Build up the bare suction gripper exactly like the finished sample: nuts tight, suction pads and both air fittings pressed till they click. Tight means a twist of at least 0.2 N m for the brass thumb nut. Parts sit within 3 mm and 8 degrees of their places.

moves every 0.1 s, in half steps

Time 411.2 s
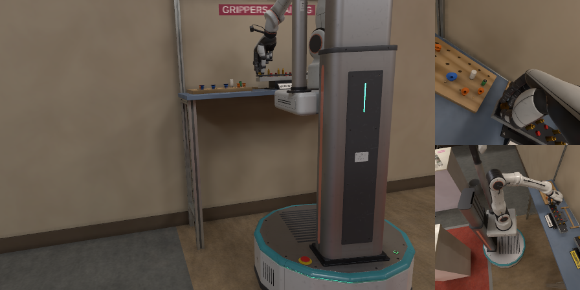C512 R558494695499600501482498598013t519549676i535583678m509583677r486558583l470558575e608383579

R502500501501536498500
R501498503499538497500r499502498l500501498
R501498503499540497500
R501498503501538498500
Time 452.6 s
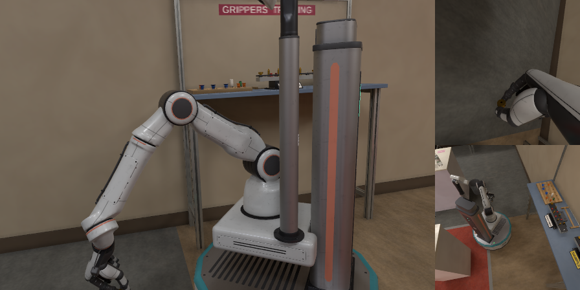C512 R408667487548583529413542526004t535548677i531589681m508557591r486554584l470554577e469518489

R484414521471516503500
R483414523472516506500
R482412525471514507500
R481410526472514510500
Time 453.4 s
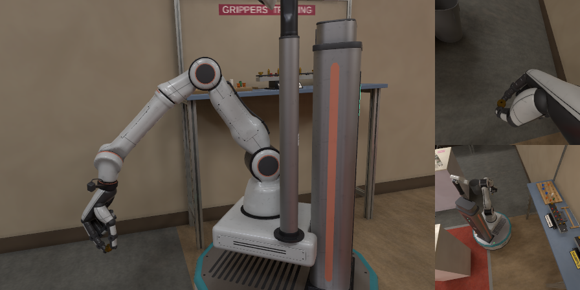C512 R400630496536592485412539526004t535548677i531589681m508557591r486554584l470554577e490496510

R486408540478514520500
R489408542480514521500
R490412544482512520500
R492414545484512521500
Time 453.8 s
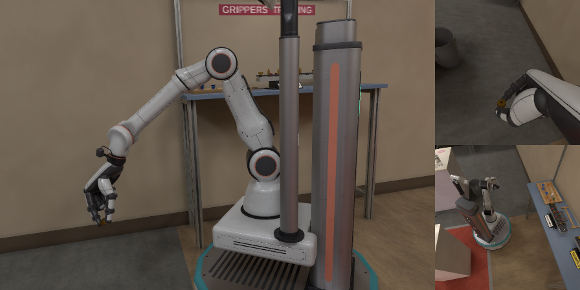C512 R396611504520593468409530529004t535548677i531589681m508557591r486554584l470554577e504489515

R495416547485514524500
R500414552487516525500
R501416553488516523500
R504420552490514522500
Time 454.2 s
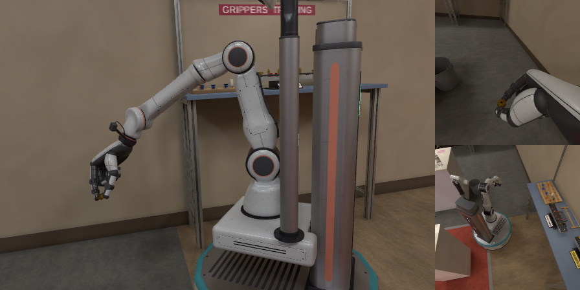C512 R394593514499590457409516537004t535548677i531589681m508557591r486554584l470554577e518485517

R506422553490514522500
R509424552492514523500
R513424557494516524500
R516426556494518524500
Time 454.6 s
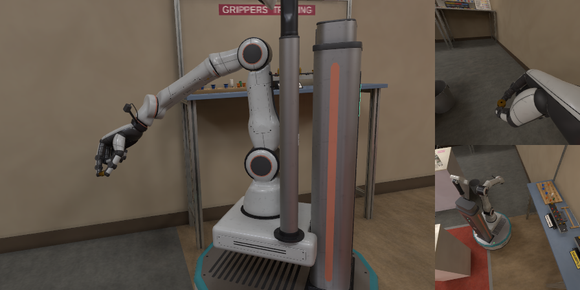C512 R394576526478585453412503547004t535548677i531589681m508557591r486554584l470554577e531483515

R519426558495518522500
R521432554498516521500
R516448542498512517500
R511468526499508511500
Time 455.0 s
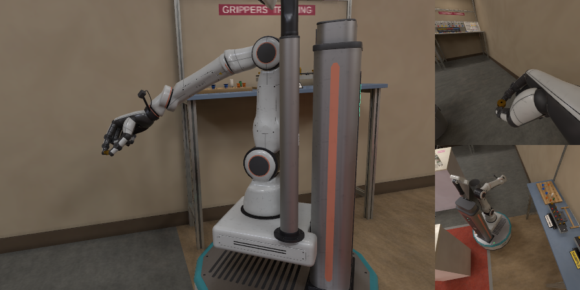C512 R397561537459579454418491557004t535548677i531589681m508557591r486554584l470554577e542484511

R505486512
hold
R500500500500500500500
hold
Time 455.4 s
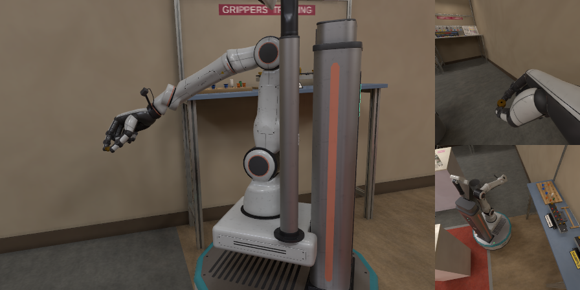C512 R397559538457578454419489558004t535548677i531589681m508557591r486554584l470554577e543484510

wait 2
R502496501
R502490501e500490500
R502482501e500482500
R500476500e500474500
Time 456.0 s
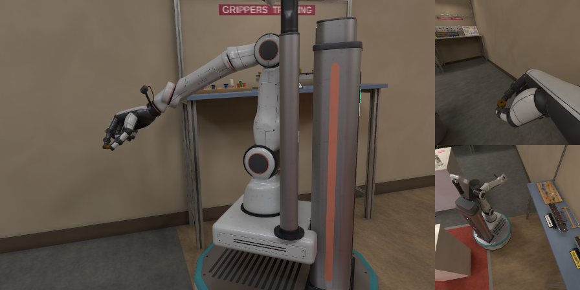C512 R397557538457578454419489558004t535548677i531589681m508557591r486554584l470554577e543482510

R500472500e500470500
R502464501e500464500
R502458501e501460498
R502452501e503458499
